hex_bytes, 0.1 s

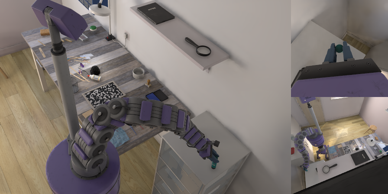R 466 1300 780, 69 71 -15, -20 -1 -98, 24. Base. Camera 1538, 5 73 68, 100 -6 0

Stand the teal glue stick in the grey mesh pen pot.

86E81E73D81D7A67E2FFF800800800
